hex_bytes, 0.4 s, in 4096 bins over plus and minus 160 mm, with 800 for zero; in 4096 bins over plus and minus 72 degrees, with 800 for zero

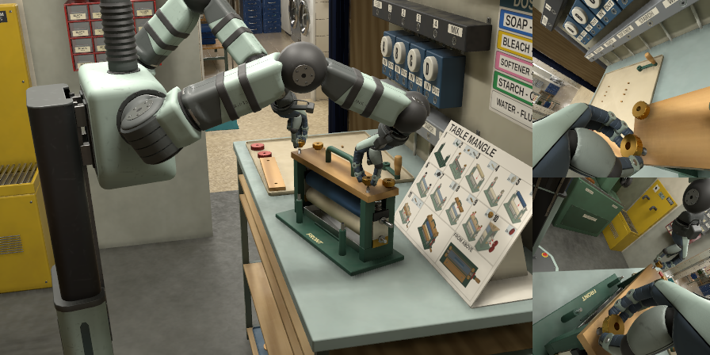R 204 528 1280, -2 100 0, -61 -1 80, 20, tips 13 22 105, 21 53 105, 5 55 105, -8 35 49. L 65 528 1546, 3 100 2, -39 3 -92, 19, tips 12 -22 105, 21 -55 106, 5 -53 105, -8 -36 47. Base. Camera 1605, -1 38 93, 100 3 0

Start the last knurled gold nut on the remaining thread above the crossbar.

8067F28318027E8800F1A80C80F8018008008008008008008008007F17FC7EE81A8037DD801F107FE8248027FF7E68018077F080580080781C800800800
